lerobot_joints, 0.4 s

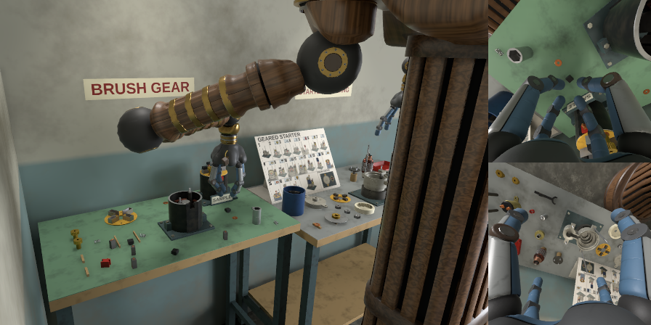R joints 107 67 -77 121 76 -112 -55, 390 -636 1060, 0 0 -100, 44 90 0, 195, tips 0 -110 179, 109 0 179, 0 109 179, -109 0 179. L joints 49 69 -100 115 66 -90 -15, 571 153 892, -1 1 -100, -10 99 1, 40, tips 0 33 178, 26 0 179, 0 -27 179, -26 0 179. Torso joints 384. Base. Camera -393 791 1373, 77 -56 -31, -58 -81 3
{"right_j1.pos": 106.9, "right_j2.pos": 67.4, "right_j3.pos": -76.8, "right_j4.pos": 120.7, "right_j5.pos": 76.0, "right_j6.pos": -112.0, "right_j7.pos": -55.2, "right_grip.pos": 100, "right_thumb_x.pos": 0.0, "right_thumb_y.pos": -109.6, "right_thumb_z.pos": 178.9, "right_index_x.pos": 109.4, "right_index_y.pos": 0.0, "right_index_z.pos": 179.0, "right_middle_x.pos": 0.0, "right_middle_y.pos": 109.4, "right_middle_z.pos": 179.0, "right_ring_x.pos": -109.4, "right_ring_y.pos": 0.0, "right_ring_z.pos": 179.0, "left_j1.pos": 48.6, "left_j2.pos": 68.7, "left_j3.pos": -100.5, "left_j4.pos": 115.4, "left_j5.pos": 66.5, "left_j6.pos": -90.5, "left_j7.pos": -15.5, "left_grip.pos": 20, "left_thumb_x.pos": 0.0, "left_thumb_y.pos": 33.0, "left_thumb_z.pos": 178.5, "left_index_x.pos": 26.3, "left_index_y.pos": 0.0, "left_index_z.pos": 178.8, "left_middle_x.pos": 0.0, "left_middle_y.pos": -26.6, "left_middle_z.pos": 178.8, "left_ring_x.pos": -26.4, "left_ring_y.pos": 0.0, "left_ring_z.pos": 178.8, "t1.pos": 383.6, "forward.pos": 0.0, "left.pos": 0.0, "turn_left.pos": 0.0}

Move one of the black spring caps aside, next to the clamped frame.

{"right_j1.pos": 106.9, "right_j2.pos": 67.3, "right_j3.pos": -76.9, "right_j4.pos": 120.7, "right_j5.pos": 75.8, "right_j6.pos": -111.9, "right_j7.pos": -55.3, "right_grip.pos": 100, "right_thumb_x.pos": 0.0, "right_thumb_y.pos": -109.6, "right_thumb_z.pos": 178.9, "right_index_x.pos": 109.4, "right_index_y.pos": 0.0, "right_index_z.pos": 179.0, "right_middle_x.pos": 0.0, "right_middle_y.pos": 109.4, "right_middle_z.pos": 179.0, "right_ring_x.pos": -109.4, "right_ring_y.pos": 0.0, "right_ring_z.pos": 179.0, "left_j1.pos": 48.5, "left_j2.pos": 67.6, "left_j3.pos": -102.5, "left_j4.pos": 113.9, "left_j5.pos": 64.5, "left_j6.pos": -88.5, "left_j7.pos": -15.9, "left_grip.pos": 15, "left_thumb_x.pos": 0.0, "left_thumb_y.pos": 25.9, "left_thumb_z.pos": 178.8, "left_index_x.pos": 22.2, "left_index_y.pos": 0.0, "left_index_z.pos": 177.8, "left_middle_x.pos": 0.0, "left_middle_y.pos": -22.6, "left_middle_z.pos": 178.0, "left_ring_x.pos": -22.4, "left_ring_y.pos": 0.0, "left_ring_z.pos": 178.0, "t1.pos": 384.8, "forward.pos": -0.1, "left.pos": -0.1, "turn_left.pos": 0.0}
